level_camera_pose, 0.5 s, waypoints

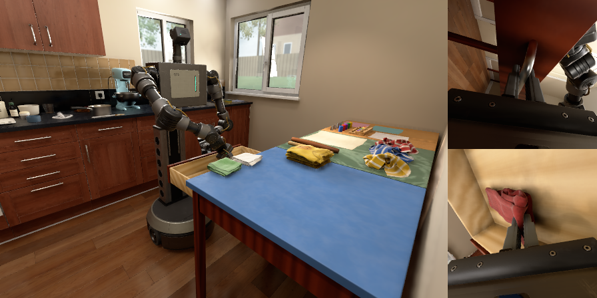R 57 512 1244, 45 76 47, -52 65 -55, 7. L -79 509 1286, 25 10 -96, 7 -99 -8, 12. Base. Camera 1266, 1 33 94, 100 -2 0
R514628561545576547448565445007 L480627572525510404507401492012 B500500500

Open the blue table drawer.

R513629560545576547448565444000 L480627572525510404505401491000
